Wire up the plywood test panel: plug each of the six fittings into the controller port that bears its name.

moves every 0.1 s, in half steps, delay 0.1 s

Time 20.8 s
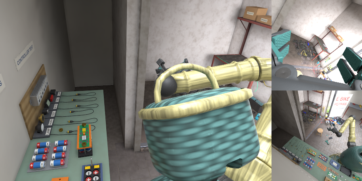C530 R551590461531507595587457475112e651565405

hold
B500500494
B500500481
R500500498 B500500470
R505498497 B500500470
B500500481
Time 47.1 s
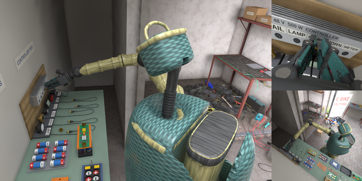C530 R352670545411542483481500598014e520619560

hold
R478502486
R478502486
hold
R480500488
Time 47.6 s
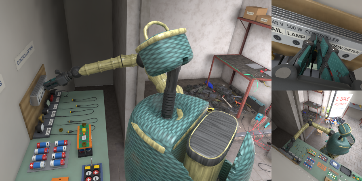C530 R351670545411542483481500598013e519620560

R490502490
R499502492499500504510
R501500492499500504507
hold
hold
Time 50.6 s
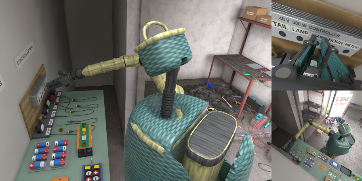C530 R356671545410540482481500598024e525620562

R543534510500510500522
R529542507500514500500
R511542506500518498500e448390450
R500546510500524498500e419384429
R495552515500528498500e399396415
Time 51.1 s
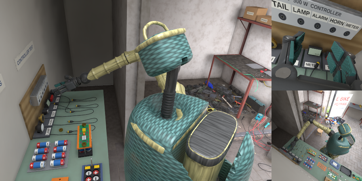C530 R365680547408539491490500600065e524603557

R493552517500530498500
R491554515500530498500
R492552513502530498500
R492550511502528498500
R491538505500522498500
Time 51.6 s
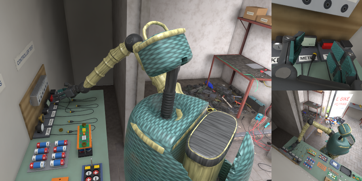C530 R364693552409539513514501599065e499586537

R492528501500516498500
R496516499
hold
R500502498500502500500
hold
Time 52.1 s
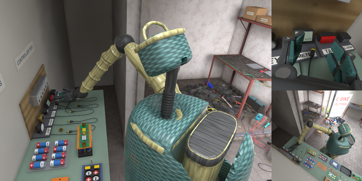C530 R362701553412540526528500596065e489585528

R498500498500500500460
R496506499500500500500e486500487
R493516503500502500500e470504474
R487524502500504500500e456508464
R483530503500506500500e444508449
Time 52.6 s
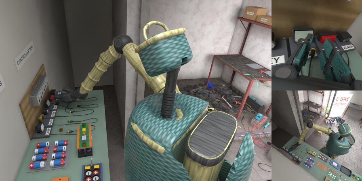C530 R361703553412540527529500596025e485586525

R484526501e448510452
R490520500e465510467
R493514503502502500500e480510484
R496514501e487512494
R496512499
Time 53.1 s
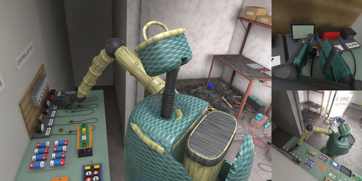C530 R358709554413540529532500595025e475589516

hold
R498498498500500500475
hold
R502500502
R502500502
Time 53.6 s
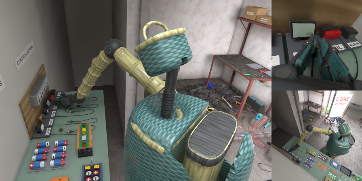C530 R357711554413540529532500595013e473590516

hold
hold
R506484499
R512468500
R520448500500494500500
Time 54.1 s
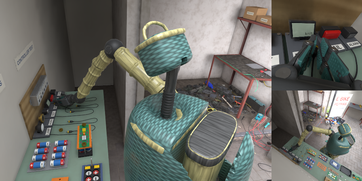C530 R358710554413540530532500595012e474589516

R527438499500486500500
R527434495500478500500
R526438488498470500500
R525440482498466500500
R525440484500464500500
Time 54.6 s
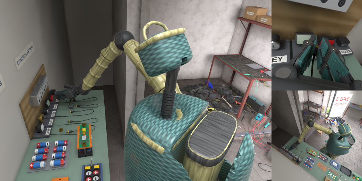C530 R365694553410540517518500598012e491579525

R522448488500468500500e617532596
R520458491500474500500
R516464491498478500500
R508462489498480502500e575550560
R499458494500482502500e540522527
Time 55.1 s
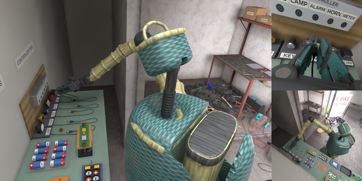C530 R370682549409540495494500600012e518585547

R491460492500484500500e503488494
R482468489500490500500
R478478488
R487490496
R498498502500500500500
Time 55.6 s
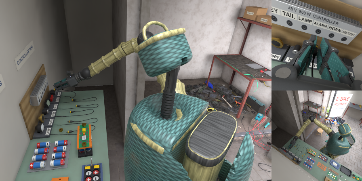C530 R367672547410540483481500598012e520584547

hold
R499498496
R497500495
R498500498
hold
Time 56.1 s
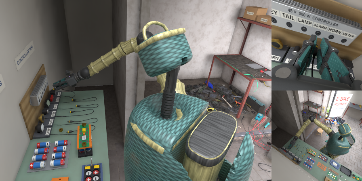C530 R367672547410540483481500598012e519584547

R498500500
R490500498
R476500496
R463500491
R455500488502498500500
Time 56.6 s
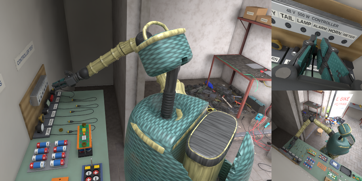C530 R364672547410540482481500598012e517584546

R459498489
R469498492
R476498496
R484500497
R486500498
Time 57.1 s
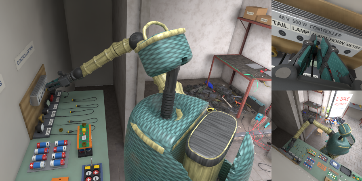C530 R355672544410540482480500598012e507585541

R487498496
R489500496
R491500496
hold
hold
hold
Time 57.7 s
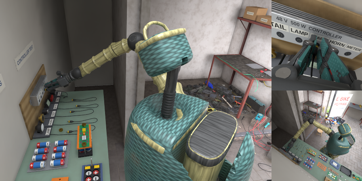C530 R353672544410540482480499598012e505585540

R487500496
R481498493
R477498492
R475498492
R473498491
R469500490
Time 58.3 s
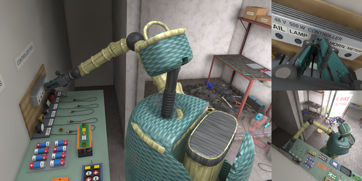C530 R352672544411541482480500598013e503584538

hold
R471500491
hold
hold
R479500492
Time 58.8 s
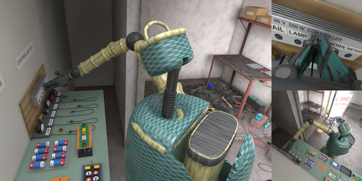C530 R351672544411542482481500598013e502584537

R487500494
R495500495
R501500496
R501500496
R501500496
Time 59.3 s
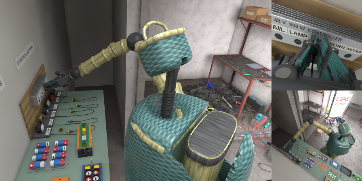C530 R352672544410540482480499598013e504585540

hold
R500500498
hold
R501500496
R499500496
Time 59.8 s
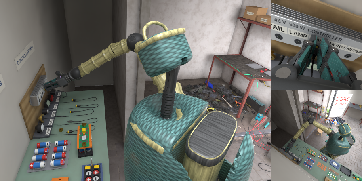C530 R352672544410540482480499598013e505586540

R498500498498500500519
R498500498
hold
hold
R500498500
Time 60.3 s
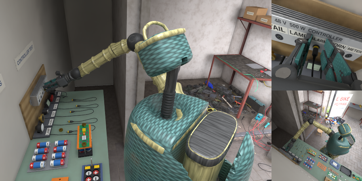C530 R352672544410540482480500598032e505586540

R512494502
R528488505
R549482511
R566480518e555468510
R580488528e565470513
